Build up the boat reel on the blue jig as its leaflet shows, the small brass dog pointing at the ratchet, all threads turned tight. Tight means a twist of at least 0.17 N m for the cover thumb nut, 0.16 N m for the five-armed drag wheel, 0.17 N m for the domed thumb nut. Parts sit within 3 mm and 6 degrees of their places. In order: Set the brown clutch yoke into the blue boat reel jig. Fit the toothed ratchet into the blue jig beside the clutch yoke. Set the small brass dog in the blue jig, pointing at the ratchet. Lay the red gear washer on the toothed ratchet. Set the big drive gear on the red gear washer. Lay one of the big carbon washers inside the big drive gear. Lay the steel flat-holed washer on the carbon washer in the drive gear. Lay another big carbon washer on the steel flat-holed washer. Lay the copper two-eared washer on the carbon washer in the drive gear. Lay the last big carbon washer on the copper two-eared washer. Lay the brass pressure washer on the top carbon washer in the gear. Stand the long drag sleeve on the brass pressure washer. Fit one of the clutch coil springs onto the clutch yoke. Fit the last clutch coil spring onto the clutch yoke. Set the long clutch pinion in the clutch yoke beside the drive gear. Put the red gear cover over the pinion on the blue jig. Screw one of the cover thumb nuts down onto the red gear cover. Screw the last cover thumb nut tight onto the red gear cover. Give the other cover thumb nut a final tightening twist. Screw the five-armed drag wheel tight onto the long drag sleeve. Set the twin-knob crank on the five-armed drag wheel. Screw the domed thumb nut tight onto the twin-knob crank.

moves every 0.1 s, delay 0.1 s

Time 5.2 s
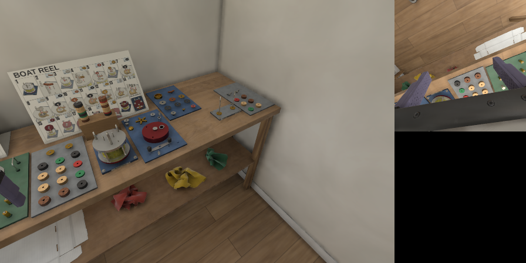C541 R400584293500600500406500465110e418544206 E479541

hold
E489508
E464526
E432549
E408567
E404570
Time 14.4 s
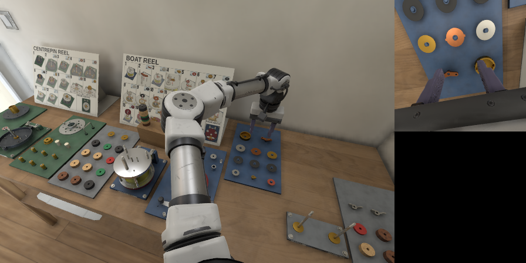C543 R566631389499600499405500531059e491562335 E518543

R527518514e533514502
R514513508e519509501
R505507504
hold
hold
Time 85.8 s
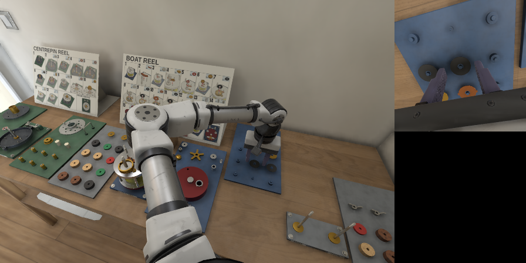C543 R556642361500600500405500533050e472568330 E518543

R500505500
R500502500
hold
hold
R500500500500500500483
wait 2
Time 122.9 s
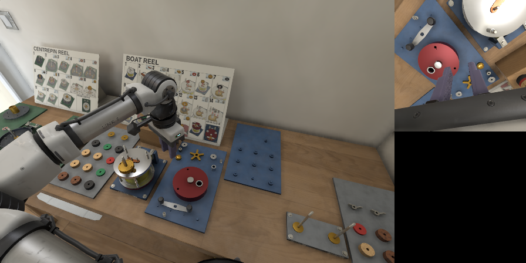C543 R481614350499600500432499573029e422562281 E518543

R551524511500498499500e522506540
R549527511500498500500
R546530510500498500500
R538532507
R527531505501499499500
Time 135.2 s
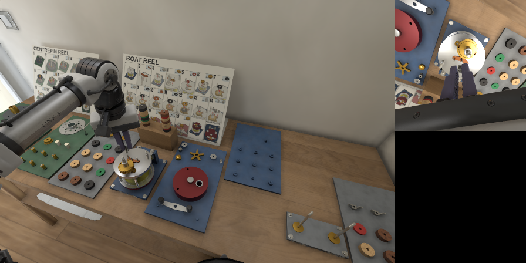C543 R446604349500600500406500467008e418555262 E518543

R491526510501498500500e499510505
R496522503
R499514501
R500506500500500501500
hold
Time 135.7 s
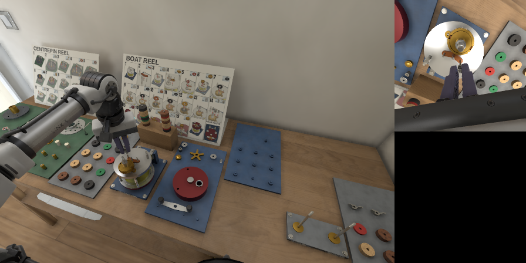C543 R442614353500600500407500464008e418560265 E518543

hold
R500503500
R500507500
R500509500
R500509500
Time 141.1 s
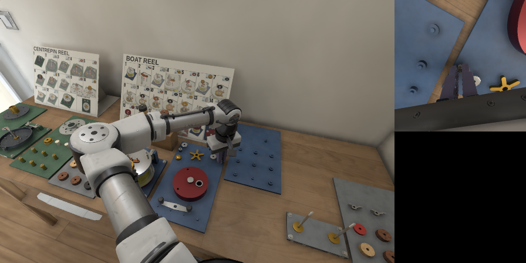C543 R524643365500600500407500464008e448570317 E518543

R500497500
R500492500
R497484499500502500500
R493474498500504500500e495485494
R485467496500508500500e489482488
R476464494500515500500e483481481
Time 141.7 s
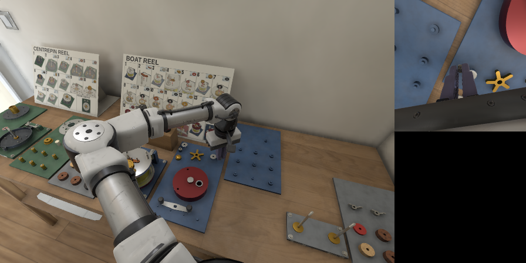C543 R522636364500600500406500467008e447567315 E518543

R469466493500520500500
R465469493500523500500
R463474492499525500500
R461477491499525500500e479493472
R460480491500525500500
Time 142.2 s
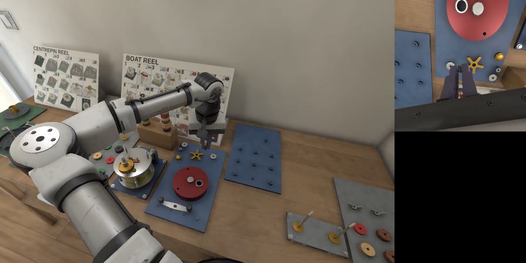C543 R506619361500600500400500503008e436559303 E518543

R459482491500525500500
R458484490500525500500
R457486490500525501500e484501471
R456489490500526501500e486500471
R456491491500526500500e487502471
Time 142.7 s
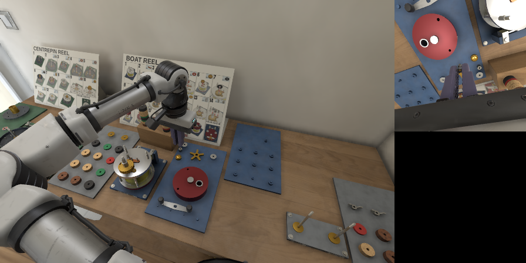C543 R483609356500600501412500548008e425559287 E518543

R455494490500525500500
R454498490500524501500
R456505491500520501500
R461513492499514500500e492509477
R472517494499509500500e494509482
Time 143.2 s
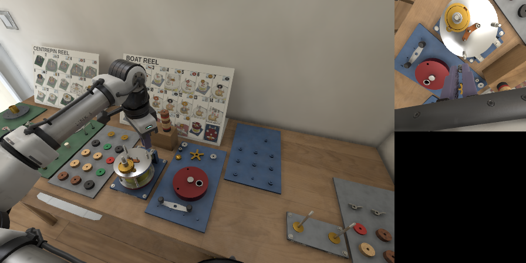C543 R459607351500600501441500581008e419564271 E518543

R485516497
R495512499500501501500
hold
R500501500
hold
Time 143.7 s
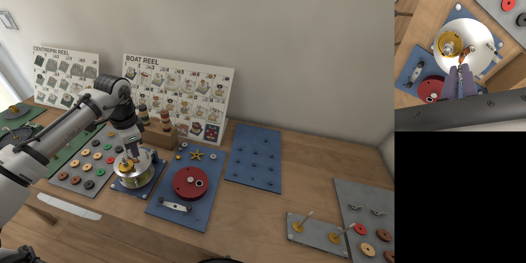C543 R451614350500600500448500586008e417567267 E518543

hold
R501503500
R501506500
R500508500
R500509500
R500510500
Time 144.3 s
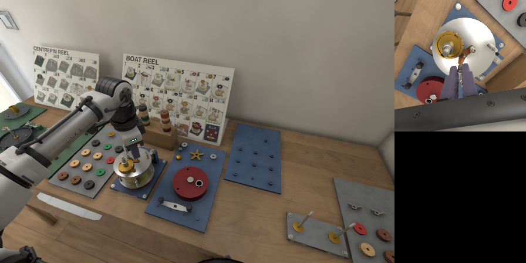C543 R451616350500600500448500586008e417568267 E518543

R500510500
R500507500
hold
hold
R500501500500500500518
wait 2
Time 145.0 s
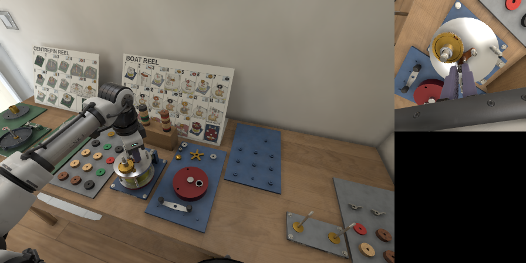C543 R451620350500600500448500586008e417571267 E518543

hold
hold
hold
R500496500
R500489500
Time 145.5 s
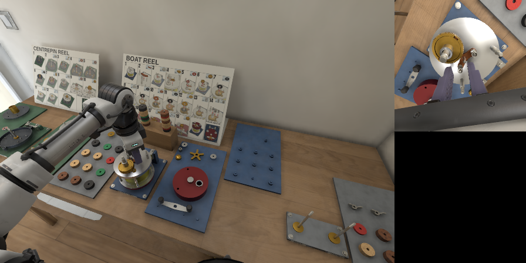C543 R451620350500600500448500586026e417571267 E518543

R503480503500498500500e501487502
R508472507500494500500e504481510
R515470513500488500500e506481516
R521475519500482500500e510483526
R526482524500477500500e512485530
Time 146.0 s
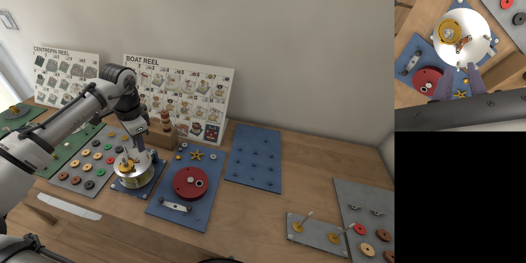C543 R456608354500600500437500578026e418564271 E518543

R528489526500476500500e514487532
R529496526500476500500e515490531
R529503526500475500500e516494531
R528509526500475500500e516499530
R527514526501475500500e516503529
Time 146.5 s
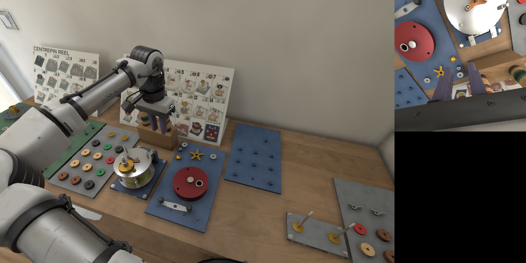C543 R471605368499600500409500542026e426558288 E518543

R525520523501476500500e514505524
R521526520500476499500e513508522
R516533516500478500500
R512540512501482500500
R507545507501488500500
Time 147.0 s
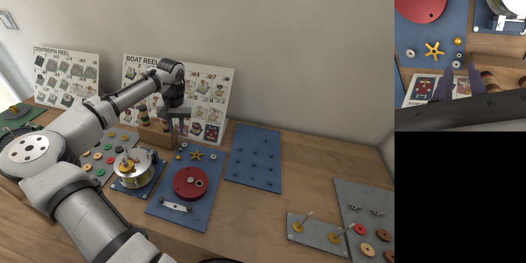C543 R482619378499600500400499500026e434561301 E518543

R503545503e500520503
R501538500
R500526500
R499514500
hold
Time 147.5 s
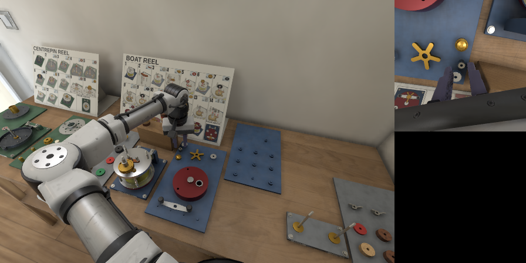C543 R484638379500600500400500493026e435571303 E518543

hold
R500500500
hold
R500503500
R499507500
R499510500
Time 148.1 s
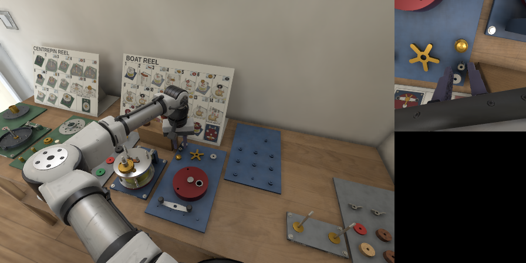C543 R484639379500600501400500493026e435573303 E518543

R500510500
R500507500
R500503500
hold
hold
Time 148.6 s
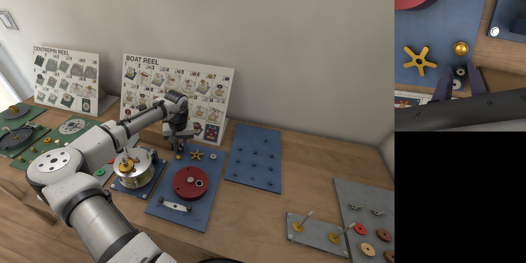C543 R484643379500600501400500493026e435575303 E518543

R500500500500500500484
hold
hold
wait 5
R500498500
R500493500
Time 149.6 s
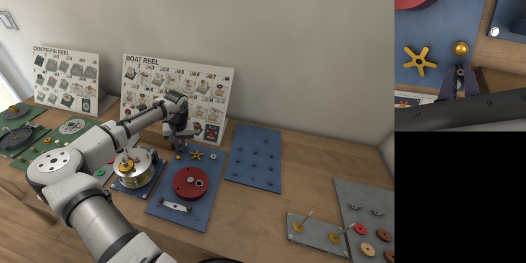C543 R484643379500600501400500493013e435575303 E518543

R500485500e501489501
R500475500
R500465500
R500458500
R498459498499498500500e501478498
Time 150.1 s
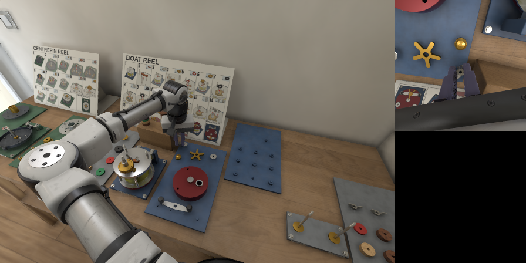C543 R484632379500600501400500493013e434569303 E518543

R494466495499494500500e498481494
R489474491500487500500e493484487
R484481486500479500500e490488483
R481485484500473500500e488489479
R480490483500471500500e488490478
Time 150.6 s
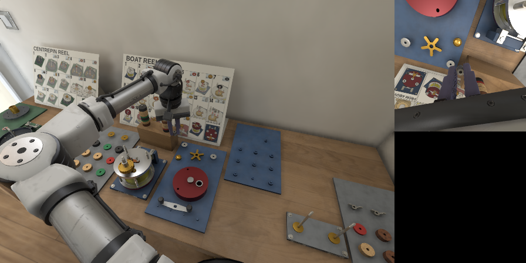C543 R479616376500600500403500474013e432560298 E518543

R479493483500470500500e489492479
R479494483500470500500e489493478
R479495483499471500500e490493478
R479496483499471500500e491493478
R479498483500470500500e491494476
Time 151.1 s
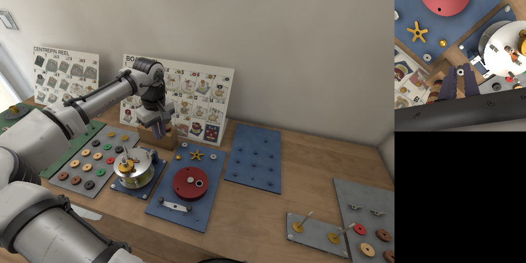C543 R468612366500600500432500427013e426556286 E518543

R479498483500470500500e492493476
R479499483500471500500
R479500483500471500500
R478502482500473500500
R477504481500477500500e494496475
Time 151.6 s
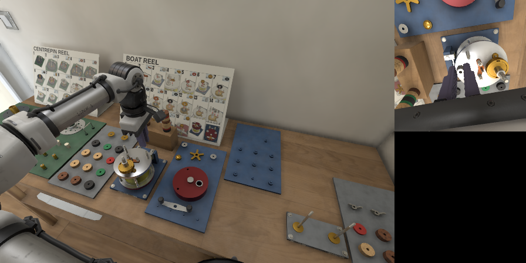C543 R456611357500600500481500402013e422553273 E518543

R480506484500483500500
R486507489500491500500
R493506494
R497503498
hold
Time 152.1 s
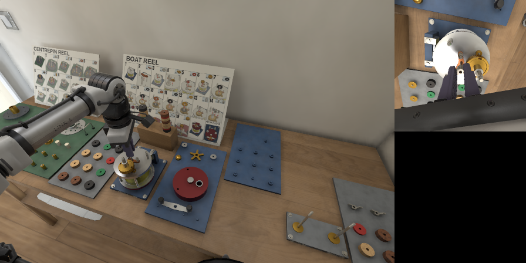C543 R447614350500600501507501400013e419553264 E518543

hold
hold
R500503500
R500506499
R500507499
R500507500
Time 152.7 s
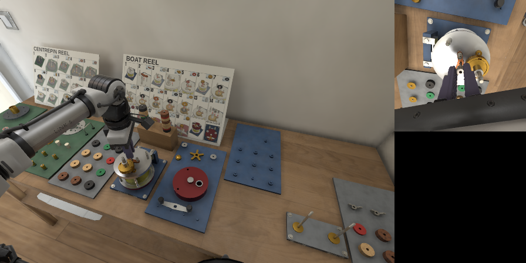C543 R447615350500600500506500400013e419554264 E518543

R500508500
R500509500
R500506500
hold
hold
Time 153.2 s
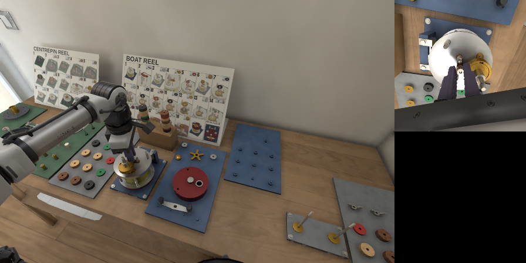C543 R447619350500600500506500400013e418556264 E518543

R500500500500499500506
hold
hold
hold
hold
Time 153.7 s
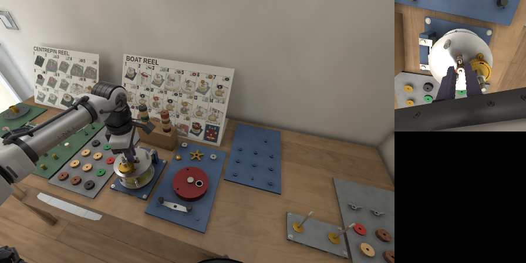C543 R447619350500600500507500400019e418556264 E518543

hold
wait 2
R502493500
R505486499500501499500
R514481497e504487501
R525479495500501500500
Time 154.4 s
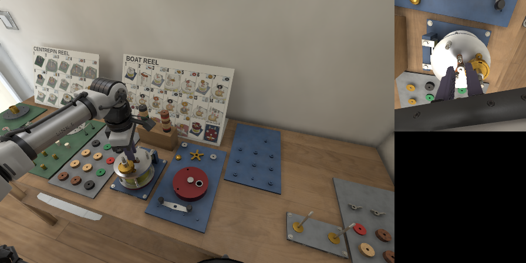C543 R449615349500600500507500400019e419555264 E518543

R541486492500502500500
R552498490499503500500e505492513
R556510489499504500500e506495519
R556518489500504500500e506500522
R553526490500504500500e506506526
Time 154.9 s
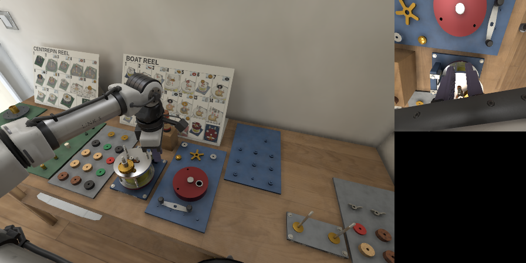C543 R473613344500600500501500400019e421549269 E518543

R548532491500503500500e507510529
R539536492500502499500e506513526
R528537495500502499500e505514522
R515529497e502514514
R506519499e500509506
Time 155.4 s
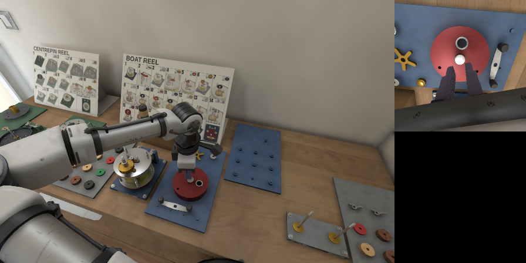C543 R494631340500600500497500400019e425554283 E518543

R501509499e500505502
R500502500
hold
hold
R499500500500500500515
R499502500
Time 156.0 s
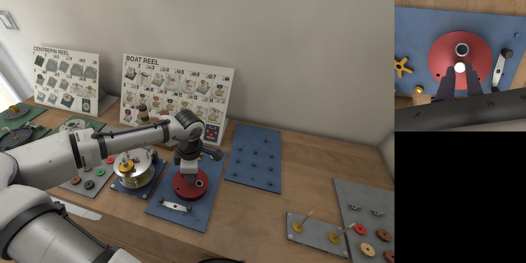C543 R495634340500600500496500400019e425556285 E518543

R500504501
R500506501
R500509500
R500511500
R500507500
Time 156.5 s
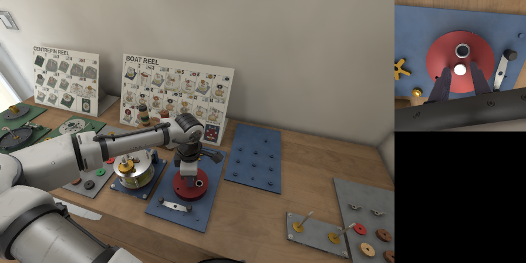C543 R495638340501600500496500400034e425558285 E518543

hold
hold
R500500500500500500466
hold
hold
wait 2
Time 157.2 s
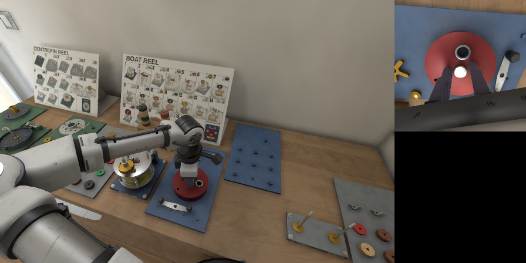C543 R495639340500600500496500400024e425559286 E518543

hold
R500499500
R500494500
R499487500500501500500
R497477500500504500500
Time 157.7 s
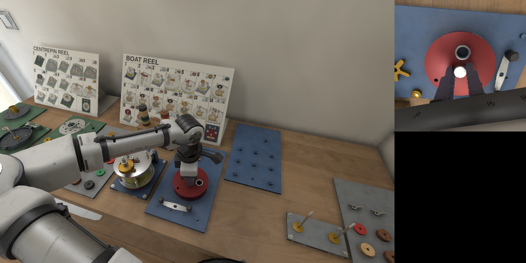C543 R495637340500600500496500400021e425559286 E518543

R494468501500509500500e499484490
R489463502500517500500e498485487
R484462503500524500500e496489484
R480464504500528500500e496492484
R477466504500529500500e496494484
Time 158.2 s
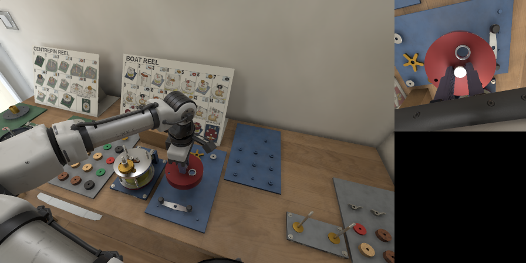C543 R489620341500600500467500405021e424553280 E518543

R474469505500530500500e495499485
R472471505500530500500e495501486
R470473505500530500500e496501487
R469475506500531500500e496502489
R467477506500531501500e496503490
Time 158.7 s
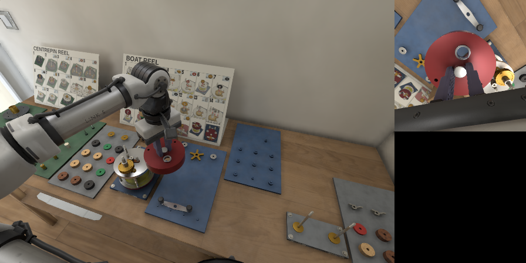C543 R474604344501600500422501437021e421552271 E518543

R466479506500530501500e497504493
R465481507500529500500e497505493
R464483507500528500500e499496492
R463489507501523500500e501488490
R466496506501516501500e500494492
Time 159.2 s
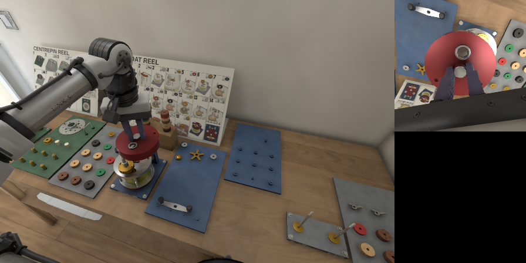C543 R455594348501600500401501487021e420553267 E518543

R477508504500509501500e498505496
R488521503e497510499
R495533502e495516497
R498538501e495519498
R500532500e496516497
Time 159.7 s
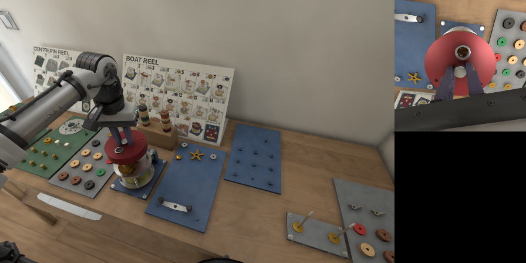C543 R446604350500600500400500498021e419556265 E518543

R500520500e498510499
R501509500e499505499
Re500500500
hold
hold
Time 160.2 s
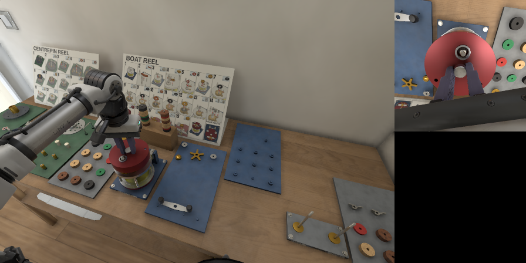C543 R446612350500600500400500498021e418560264 E518543

R500502500
R500505500
R500507500
R500508500
R500508500
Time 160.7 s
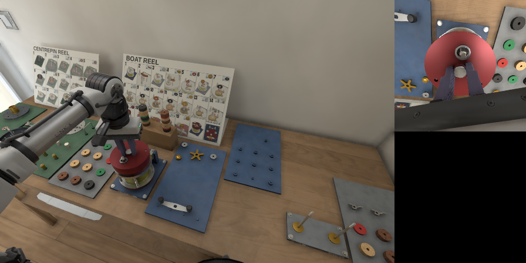C543 R446614350500600500400500498021e417561264 E518543

R500508500
hold
R499501499
hold
hold
